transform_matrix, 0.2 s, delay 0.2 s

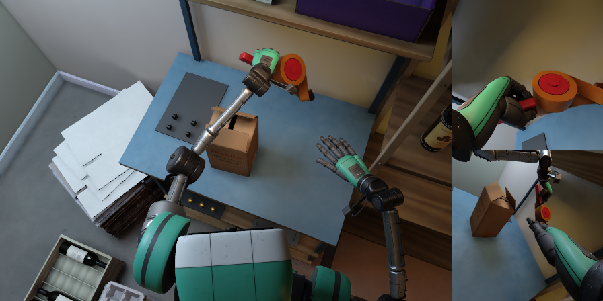R 441 -159 297, 23 29 -93, 60 71 37, 29, tips 57 103 74, 26 141 100, 4 153 102, -18 145 97, -40 123 85. L 694 134 379, 32 12 -94, -95 1 -33, 16, tips 15 -26 124, 22 -57 126, 4 -57 125, -13 -57 121, -27 -57 109. Base. Camera -35 -68 1448, 34 20 -92, 34 -94 -8
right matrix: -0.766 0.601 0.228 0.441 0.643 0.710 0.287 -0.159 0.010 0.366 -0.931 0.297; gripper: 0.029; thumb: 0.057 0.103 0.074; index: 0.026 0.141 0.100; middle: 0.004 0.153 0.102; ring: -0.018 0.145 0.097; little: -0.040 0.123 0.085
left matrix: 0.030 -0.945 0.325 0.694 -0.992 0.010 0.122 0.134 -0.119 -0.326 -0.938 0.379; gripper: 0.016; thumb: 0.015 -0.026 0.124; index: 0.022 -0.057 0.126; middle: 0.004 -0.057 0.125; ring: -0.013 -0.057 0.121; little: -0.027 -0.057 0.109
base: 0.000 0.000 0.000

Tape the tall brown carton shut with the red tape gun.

right matrix: -0.801 0.558 0.216 0.477 0.598 0.740 0.308 -0.060 0.012 0.376 -0.927 0.298; gripper: 0.028; thumb: 0.056 0.104 0.075; index: 0.027 0.144 0.096; middle: 0.005 0.153 0.103
left matrix: -0.198 -0.878 0.435 0.686 -0.941 0.294 0.166 0.128 -0.274 -0.377 -0.885 0.399; gripper: 0.001; thumb: 0.016 -0.062 0.110; index: 0.019 -0.034 0.114; middle: 0.004 -0.050 0.122; ring: -0.012 -0.053 0.120; little: -0.027 -0.055 0.108
